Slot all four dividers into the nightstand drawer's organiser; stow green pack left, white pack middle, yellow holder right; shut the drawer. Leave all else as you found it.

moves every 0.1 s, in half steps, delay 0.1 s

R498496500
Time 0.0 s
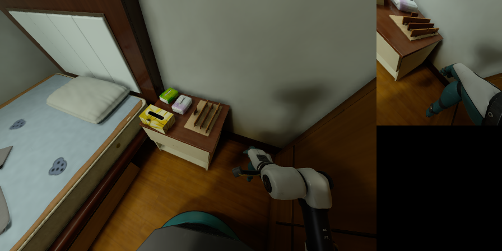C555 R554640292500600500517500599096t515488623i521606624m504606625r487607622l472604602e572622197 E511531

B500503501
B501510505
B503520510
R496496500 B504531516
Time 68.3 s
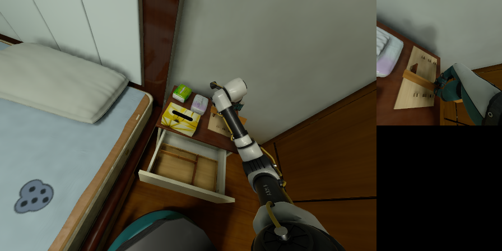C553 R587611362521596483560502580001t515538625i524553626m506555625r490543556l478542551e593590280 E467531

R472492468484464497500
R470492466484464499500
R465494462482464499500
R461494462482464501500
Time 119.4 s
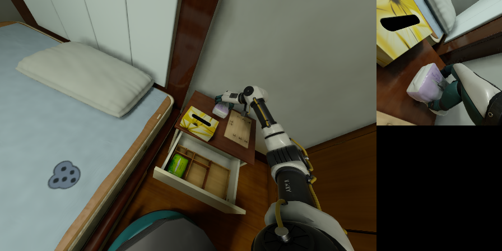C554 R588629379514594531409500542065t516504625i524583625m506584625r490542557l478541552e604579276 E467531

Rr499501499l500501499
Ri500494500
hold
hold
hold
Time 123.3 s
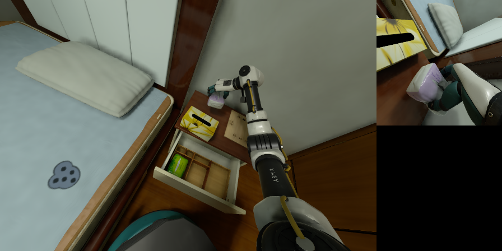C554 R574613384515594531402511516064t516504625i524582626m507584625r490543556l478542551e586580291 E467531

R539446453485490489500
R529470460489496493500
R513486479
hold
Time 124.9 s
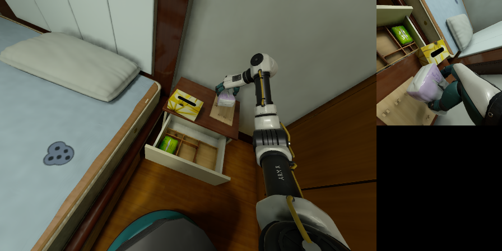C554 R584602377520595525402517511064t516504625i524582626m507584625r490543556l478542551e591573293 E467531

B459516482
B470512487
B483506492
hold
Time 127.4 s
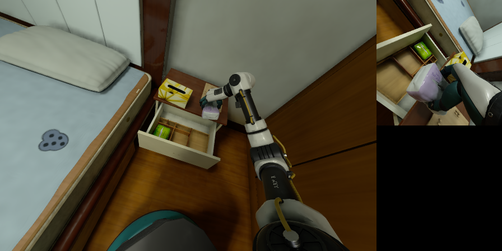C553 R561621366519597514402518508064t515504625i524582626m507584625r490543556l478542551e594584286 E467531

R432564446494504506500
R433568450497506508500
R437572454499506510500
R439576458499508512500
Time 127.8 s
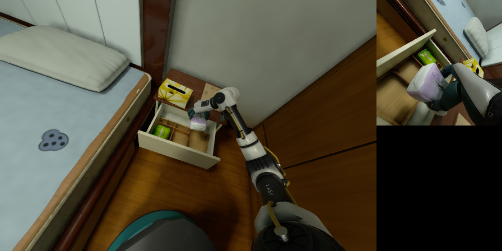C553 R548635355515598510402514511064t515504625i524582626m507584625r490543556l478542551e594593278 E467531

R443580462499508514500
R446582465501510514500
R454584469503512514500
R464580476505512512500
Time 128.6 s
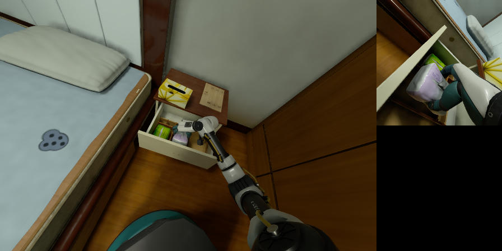C553 R532666344502599510402500522064t515504625i524582626m507584625r490543556l478542551e584611262 E467531

hold
hold
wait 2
R500494502
R502494502
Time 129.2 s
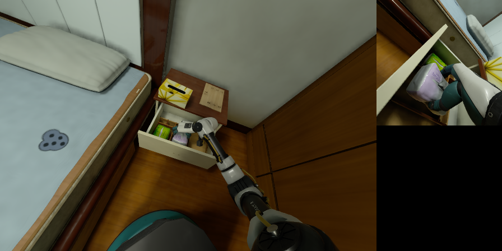C553 R533667344502599510403500522064t515504625i524582626m507584625r490543556l478542551e583612262 E467531

hold
hold
hold
R502516498
R504536498
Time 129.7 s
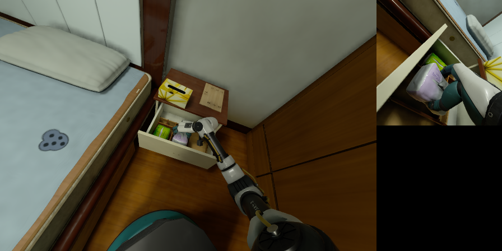C553 R533666344502599510403500522064t515504625i524582626m507584625r490543556l478542551e583611262 E467531

R502544498
R500534500
R500526500
R498520498
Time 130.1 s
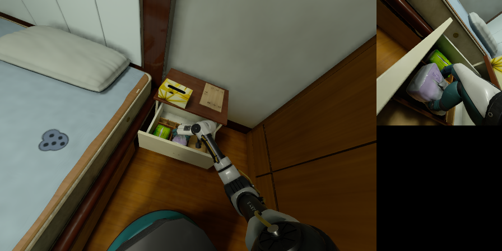C553 R533674344502599510403500522064t515504625i524582626m507584625r490543556l478542551e580613261 E467531

R500510498
R500502498
hold
hold
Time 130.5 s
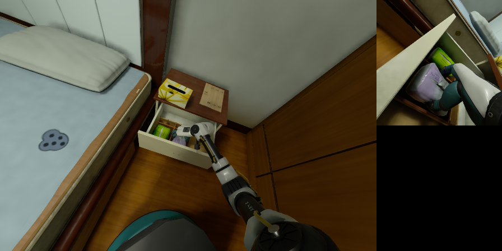C553 R533678344502599510403500522064t515504625i524582626m507584625r490543556l478542551e578614261 E467531

hold
hold
Rt500509500i500496500m499497500r500500501l500500501
Rt500501501i500505501m500505501r500499504
Rt500493500i500514500m500513500r501498508l501498505
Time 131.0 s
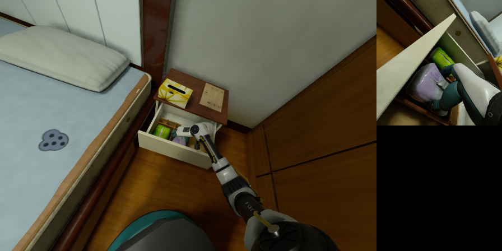C553 R533678344502599510403500522065t515504625i524583626m507584625r490543556l478542551e578614261 E467531

Rt500491500i500516500m500515500r500499506l501498507
Rt500493499i500512498m499512499l501498506
Ri500507499m499507500r500500502l500499504
Rt500495499i500507498m499506499r500500502l500500502
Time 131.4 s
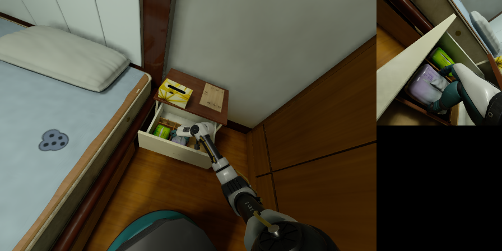C553 R533678344502599510403500522086t515496625i524597626m507598626r490541563l478539557e578614261 E467531

Rt500494499i500507498m500506499
R498484500t500493499i500507498r500500502
R498464500t500492498r500499501
R500444500i500508498r500499501
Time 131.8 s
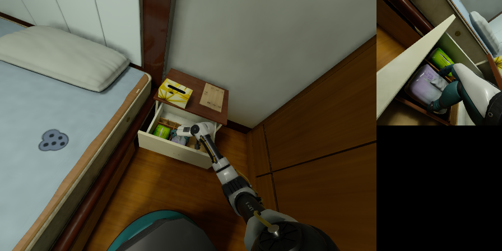C553 R533676344502599510403500522093t515494625i524600626m506603625r490541565l478539559e579614261 E467531

R502432498t499500500i500499500m500498501
R500442498t500503501i500496501m500496501
R500468498
Ri500498501
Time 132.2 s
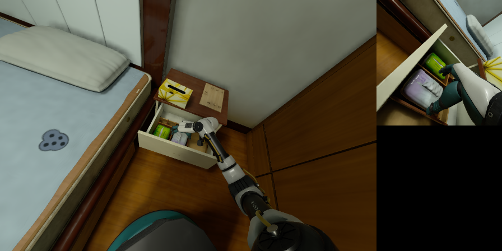C553 R533666344502599510403500522095t515492624i524602625m506602625r490540566l478539559e584611262 E467531

hold
Ri500499500
hold
Rt500497499i500505498m500502499r500500501
Rt500487495i499515493m500510496r499502514l501498505
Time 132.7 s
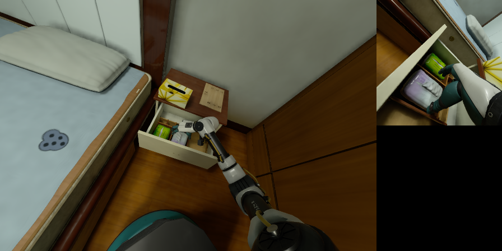C553 R533665344502599510403500522092t515493625i524600625m506601625r490540566l478539559e584611262 E467531

Rt500478489i498524486m499518491r497524542l499507530
Rt500475484i498523485m498521489r494565546l495540545
Rt499482486m498520487r498586524l488578526
Ri499508493m499514490r500563502l490579496
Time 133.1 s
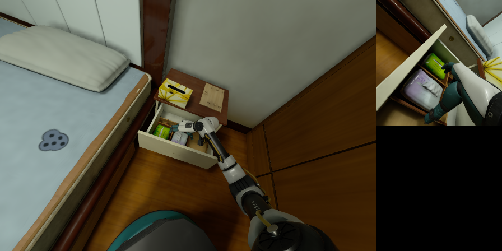C553 R533665344502599510403500522096t515469612i522625611m505620616r486577615l476557600e584611262 E467531

Rt500497496r503529492l495546483
Rr501512493l502513489
R498490502498502500500t501504504i500495504m500495504r500500502l504498502
R489462515492506501500t500510508i500490508m500490508l503498502
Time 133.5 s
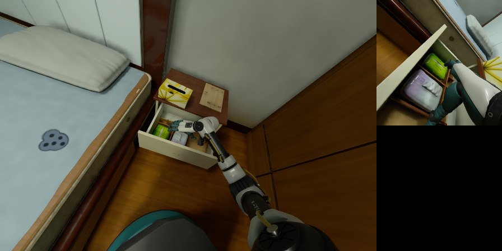C553 R533665344502599510403500522096t515464606i521630607m504631608r488625608l469620589e584611262 E467531

R478430529486512503500t500505504i500499500m500499500r500497503l501501500
R469402542484516503500t500505503i500498501m500499500r500497503l500499501
R467394544484520505500t500501501i500497503m500497503r500497502
R467390546486524507500i500498503m500496504
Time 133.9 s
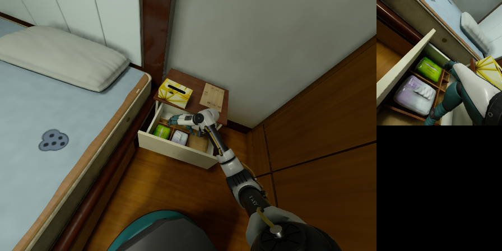C553 R529655349502600502404501529096t515470612i521625610m504626611r487624611l471619590e581609269 E467531

R469392548488528507500t500501501i500497503m500496504
R471400550492534506500t500502502i500498502m500498502
R475412552497538508500t500499499i500498501m500499500l500501499
R483430551500540506500t500503502i500496502m500498501
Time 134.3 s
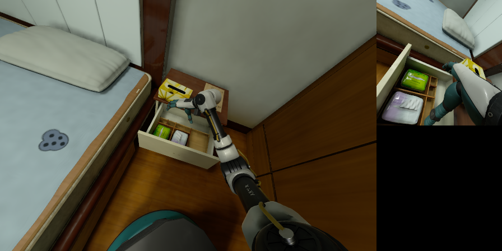C553 R522634358497600494412501547096t515472614i521621614m504621616r487621612l472616593e573605279 E467531

R487446551500540506500t500499499i500499500m500499500
R491462551500540504500t500501501i500498501m500498501
R493470551500542504500t500504502i500497502m500498501
R495478548500542502500i500496502
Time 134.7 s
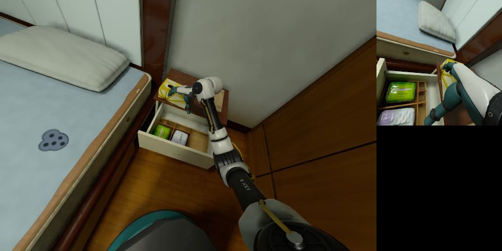C553 R520621372491599494431498572096t515473614i521618616m504619617r487621613l472616593e565602288 E467531

R497482546500540500500t500499499i500502499m500501500
R497486546500540498500
R497488544500540498500
R497490542500542496500t500499500
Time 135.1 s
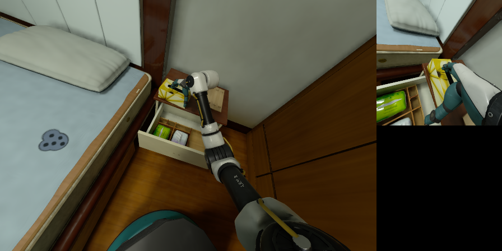C553 R519619381489599496451498587096t515475615i521618616m504619617r487621613l472616593e557601291 E467531

R497490542502542496500
R497490540500540494500
R497492538500540494500
R498492536500540494500
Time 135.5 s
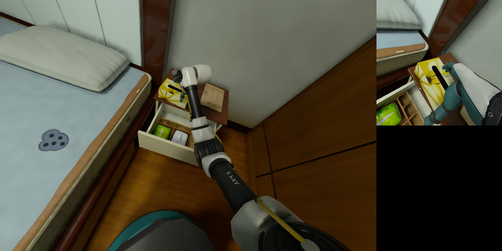C553 R518618390490600498478499597096t515474615i521620615m504620617r487621613l472616593e546598294 E467531

R498496534500542494500
R500496532497540492500
R500496530497540492500
R500494526499538492500
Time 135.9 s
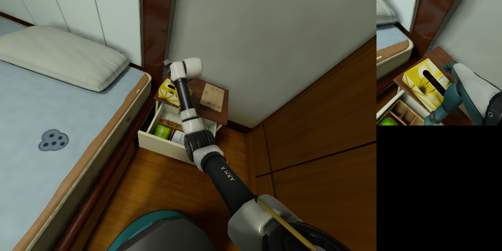C553 R518618398494600499506501600096t515474615i521620615m504620617r487621613l472616593e536591298 E467531

R497496522499536492500
R499506514502526494500
R498518506502516496500
R500518500
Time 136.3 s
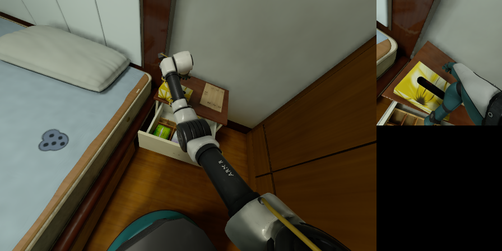C553 R518618403499600500530501595096t515474615i521620615m504620617r487621613l472616593e528583301 E467531

hold
hold
hold
hold
R500496496
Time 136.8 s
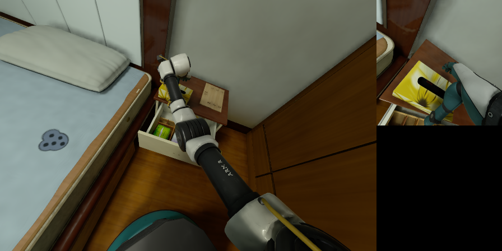C553 R518621403500600500532500595096t515474615i521620615m504620617r487621613l472616593e527583301 E467531

R500496494
hold
hold
hold
R500518498
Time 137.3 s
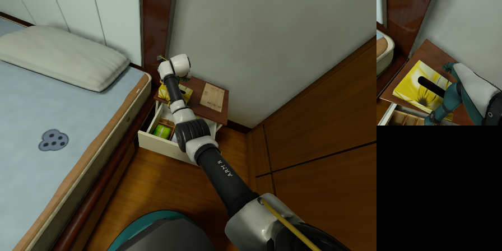C553 R518621403500600500532500595096t515474615i521620615m504620617r487621613l472616593e527583301 E467531

R500540500
R500550500500502498500
R500536500
R498516496500500500500
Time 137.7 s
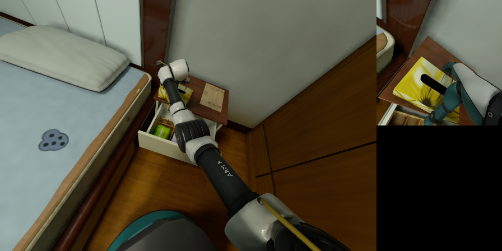C553 R518628403500600500533500594096t515474615i521620615m504620617r487621613l472616593e527583301 E467531

R500504496
R500496496
hold
hold
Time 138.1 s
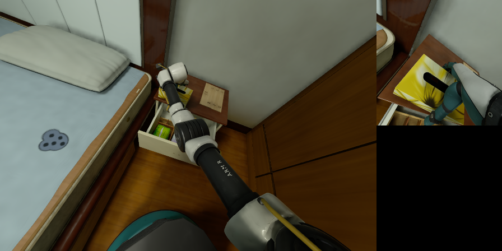C553 R517631403500600500533500594096t515474615i521620615m504620617r487621613l472616593e527583301 E467531

Rt500505503i500496504m500495504r500496503l500495505
Ri500496503
Ri500494504m500495504r500496503l500495504
Rt500502501i500493503m500494503r500496503l500492506
Rt500502501i500498501m500494503r500496503l500492505
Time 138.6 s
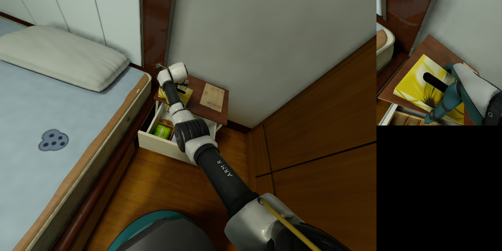C553 R517631403500600500533500594096t515478618i521616619m504615621r487617616l472609599e527583301 E467531

Rt500502501m500494503r500496503
Rt500503502m500495503r500495503
Rt500503502m500495502r500495503l500498501
Rt500504502m500495501r500494503l500499501
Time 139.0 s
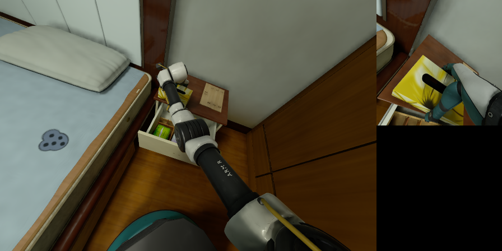C553 R517630403500600500533500594096t515481619i521614619m504608625r488611619l472603603e527583301 E467531

Ri500499501m500499500r500495502l500503498
Rt500510503i500495502m500497500l500502499
Rt499515504i500492503m500495501l500501500
Rt499516504i500492503m500492502r500496501
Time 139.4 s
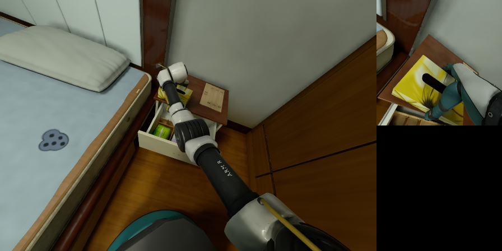C553 R517630403500600500533500594096t516484621i521612620m504608624r487608621l472606601e527583301 E467531

hold
R502490496m500490501
R502474496t498513502r501495501
R502452498t497512502
R500430498
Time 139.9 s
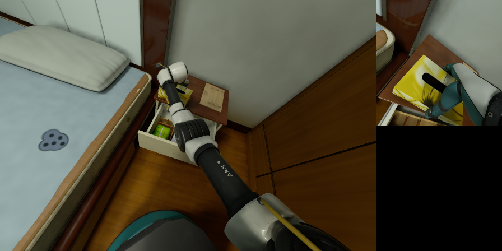C553 R517629403500600499533501594096t517486622i521612620m504609625r487609621l472605602e527583301 E467531

R500436496
R500462496
Rt495510502i500492503m501489502r501494502
R500494498
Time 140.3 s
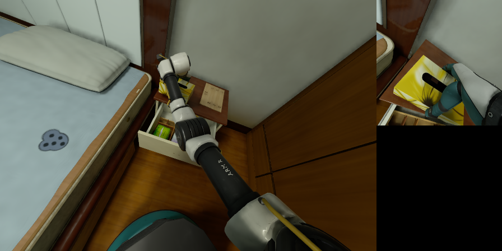C553 R517619403500600500533500594096t517487622i521612620m504609625r487609621l472605602e527582301 E467531

hold
R500492496
Rt496511502i500493502r501493502
R505496488500494500500
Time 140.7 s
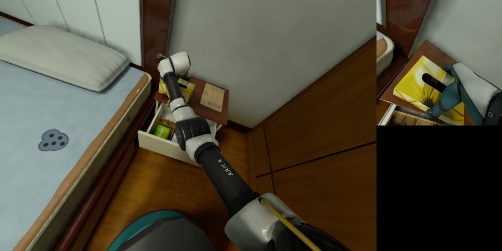C553 R517619403500600500533500594096t515486622i521612621m504609625r487609621l472605602e527582301 E467531

R514498475496482500500
R521498460492472501500
R523496452492466501500
R521496447494462500500
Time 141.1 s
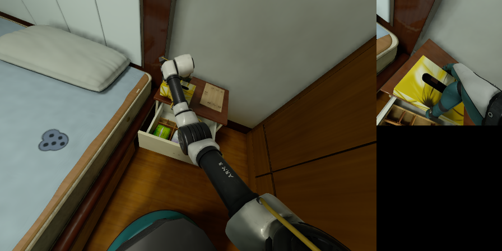C553 R520620399500600497523503597096t515486622i521611621m504609625r488609621l472605602e531587299 E467531

R521496447494460500500t496510502m501489501r501492502
R521496447496460500500
R523496448496462502500
R523496446496460502500
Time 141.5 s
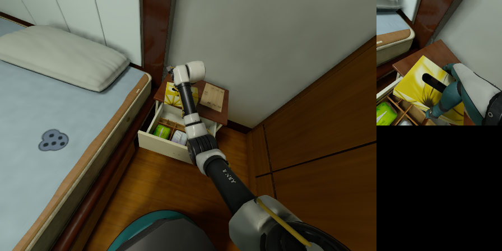C553 R525620389502600494496506600096t515486622i521611621m504609625r488609621l472605602e542597294 E467531

R523494446496460504500
R523496446496460504500
R525496448496462502500t497510502i499495502
R525496446496462502500
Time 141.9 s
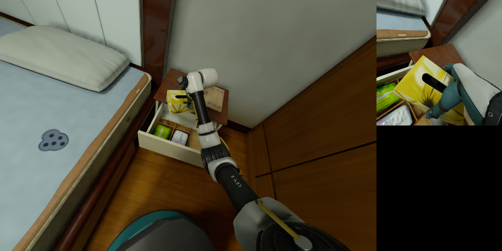C553 R530620379502600492469508595096t515485621i521611621m504609625r488609621l472605602e557602290 E467531

R523496446496462502500
R523496446496460500500
R523498448496460500500
R525500448496462500500
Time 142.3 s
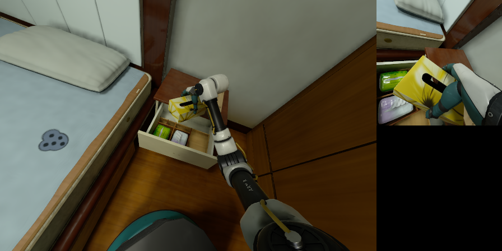C553 R535621369504599491444510582096t515485621i521611621m504609625r488609621l472605602e574601286 E467531

R527502448496462500500
R529504448496462500500
R531508448496462500500t498510502r500492502
R535516450496462500500
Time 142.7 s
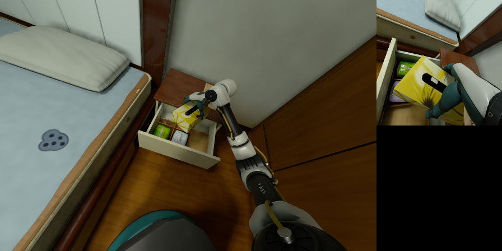C553 R540623356508599490422512561096t515485621i521611621m504609625r488609621l472605602e593594278 E467531

R541524453496462500500
R549540459498462502500
R562558464498466504500
R568574468501470508500
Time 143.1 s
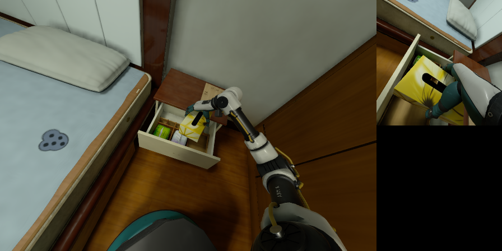C553 R547629348510599490410513541096t516486622i521611621m504609625r487608621l472605602e603586275 E467531

R566582474505478510500
R559586478509484511500
R551588479509488513500
R537580480507492514500
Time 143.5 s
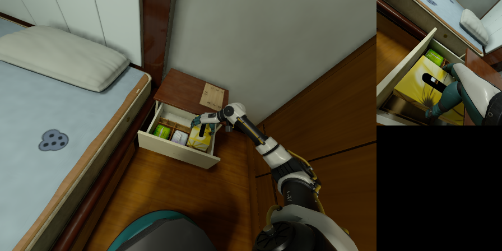C553 R560646344505600493403506525096t516486622i521611621m504609625r487608621l472605602e610580270 E467531

R521568485507496510500
R509544491504498504500
R502518496
hold
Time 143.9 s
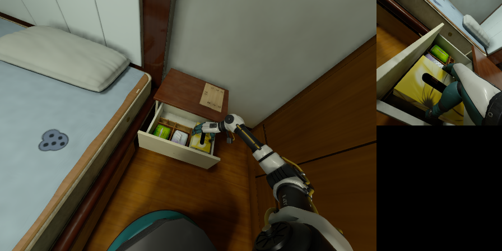C553 R565661342498600497402498521096t516486622i521611621m504609625r487608621l472605602e608587267 E467531

R500494498
hold
R500498498
R498518496m502489502r501491502
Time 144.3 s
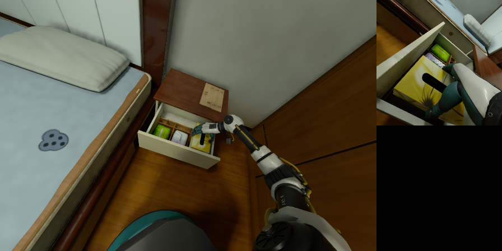C553 R566662342498600497402499521096t516486622i521611621m504609625r487608621l472605602e607588267 E467531

R498542496
R498550496
R498542496502498498500
R500532498
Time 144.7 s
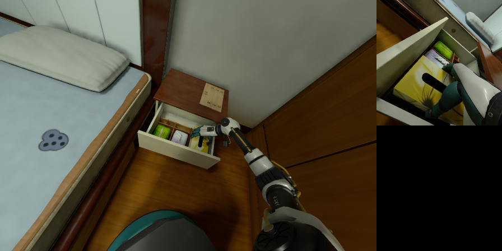C553 R565670342498600497402499521096t516485622i521611621m504609625r487608621l472605602e603594266 E467531

R500524498
R500510498
hold
hold
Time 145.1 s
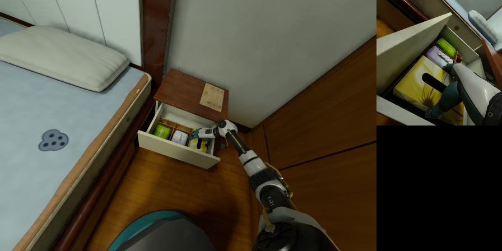C553 R565675341499600498402499520096t516485622i521611621m504609625r487608621l472605602e599598266 E467531

R500494498
hold
R498496498t498505501i500498501m501495501r501496501
R496496500t499500500i500500501m500500501r500500501
R496484500t500498499i500502499m500502499r500502499l500502498
R498462500t500496498i500503498m500503498r500503498l500504497
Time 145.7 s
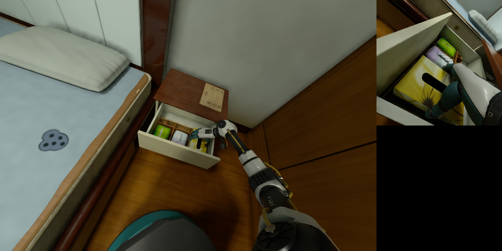C553 R565675342499600498402499520096t516485621i521613620m504610626r488610621l472605602e598598266 E467531

R498442498t500497498r500503498
R500432496t500497498i500501499m500504497r500505497l500504497
R500444496t499498499i500498501m500504497l500503498
R500468498i500498501m500502497
